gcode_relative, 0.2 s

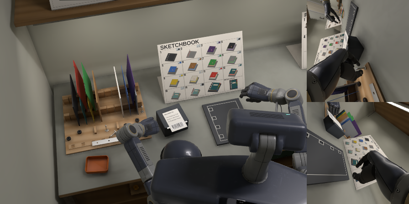R 668 8 97, 38 41 -83, 3 89 46, 9, tips 15 30 124, 15 64 126, 6 44 74, -10 40 66, -21 39 60. L 433 420 40, 50 29 -82, -51 86 0, 6, tips 15 -32 124, 16 -62 125, 6 -44 74, -9 -40 64, -21 -39 58. Base. Camera -486 124 1422, 61 18 -77, 23 -97 -4

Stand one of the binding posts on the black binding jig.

T2 G91 G1 X0.0 Y0.0 Z0.0 A0.0 B0.0 C0.0 S7.2
T2 M100 (ring) -0.5 0.0 1.7
T2 M100 (little) 0.0 0.1 1.0
